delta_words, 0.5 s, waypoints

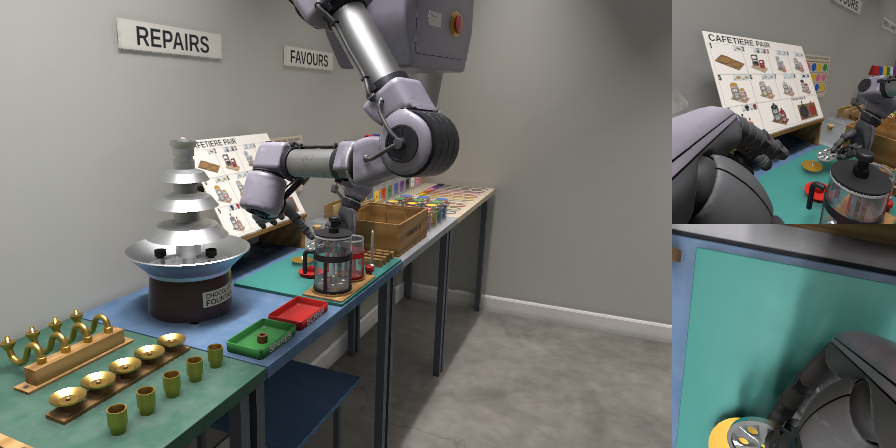R -39 445 1649, -73 45 -52, 33 89 31, 0, tips 15 40 123, 21 52 125, 5 52 124, -12 43 56, -28 40 50. L -84 271 1163, 48 68 55, 56 25 -79, 96, tips 15 10 124, 26 -103 125, 5 -104 125, -16 -104 121, -39 -101 104. Base. Camera 513, 0 23 97, 100 -1 0

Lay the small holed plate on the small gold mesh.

R left 15 down 7 near 7 cw 1 open 1t501510496i499494498m500495498r500500500l500499500 L away 1 tipaway 0t500500500i500498500m500500500r500500500l499500500 B500500500
